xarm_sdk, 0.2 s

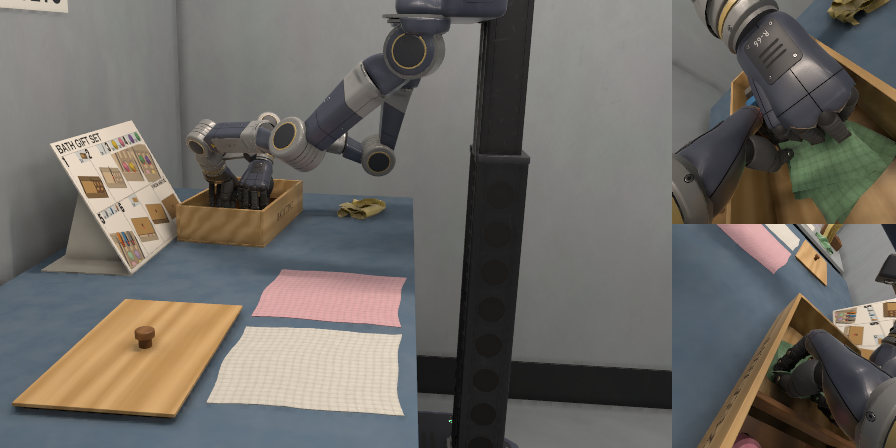R 440 -108 39, 0 0 -100, 8 100 0, 0, tips 15 37 124, 22 51 126, 6 51 126, -13 47 122, -28 49 109. L 530 -115 39, 1 0 -100, 8 100 0, 0, tips 15 -38 124, 21 -54 126, 6 -51 126, -12 -49 122, -27 -50 109. Base. Camera 101 1585 475, 9 -96 -26, -100 -9 2
right.set_servo_cartesian([440.4, -108.2, 39.1, -179.9, 0.0, 175.6])
right.set_gripper_position(0)
right.move_thumb(14.9, 36.9, 124.1)
right.move_index(22.5, 50.5, 125.8)
right.move_middle(6.3, 51.5, 125.8)
right.move_ring(-12.7, 47.1, 122.0)
right.move_little(-27.8, 48.6, 109.3)
left.set_servo_cartesian([530.0, -114.9, 38.9, 179.8, 0.3, 175.3])
left.set_gripper_position(0)
left.move_thumb(15.2, -38.5, 124.1)
left.move_index(20.6, -53.8, 126.5)
left.move_middle(6.5, -51.0, 126.1)
left.move_ring(-12.5, -48.8, 121.8)
left.move_little(-27.4, -50.3, 109.5)
base.move(0.0, 0.0, 0.0)

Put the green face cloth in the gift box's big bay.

right.set_servo_cartesian([440.5, -108.2, 39.0, -179.9, 0.0, 175.5])
right.move_thumb(19.7, 71.2, 106.9)
right.move_index(18.5, 30.5, 115.6)
right.move_middle(4.9, 40.9, 120.3)
right.move_ring(-12.7, 46.9, 121.9)
right.move_little(-27.8, 48.5, 109.3)
left.set_servo_cartesian([530.5, -114.6, 39.2, 179.9, 0.3, 175.3])
left.set_gripper_position(82)
left.move_thumb(15.2, -32.5, 124.2)
left.move_index(20.6, -61.7, 125.5)
left.move_middle(4.5, -62.0, 125.1)
left.move_ring(-12.5, -59.3, 121.9)
left.move_little(-28.4, -61.3, 109.5)
base.move(-0.2, 0.1, 0.0)
